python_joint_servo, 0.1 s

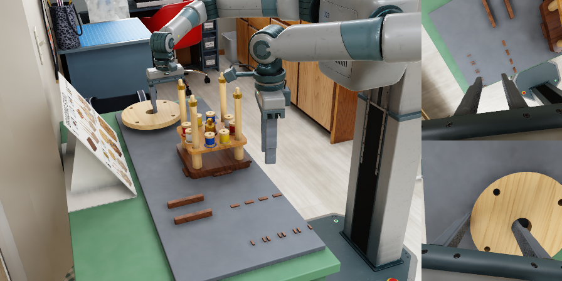R joints 85 51 -95 98 -95 81 -42, 616 -324 46, 0 0 -100, 100 1 0, 92. L joints 125 60 -123 114 -75 81 33, 527 367 211, 0 0 -100, -27 -96 0, 45. Torso joints 735. Base. Camera 917 1204 749, -25 -84 -48, -95 31 -5
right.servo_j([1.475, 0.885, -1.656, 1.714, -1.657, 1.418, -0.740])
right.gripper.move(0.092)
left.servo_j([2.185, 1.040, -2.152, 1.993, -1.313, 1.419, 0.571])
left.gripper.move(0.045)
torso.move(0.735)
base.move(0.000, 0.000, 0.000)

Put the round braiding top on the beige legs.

right.servo_j([1.489, 0.888, -1.650, 1.722, -1.646, 1.435, -0.736])
right.gripper.move(0.082)
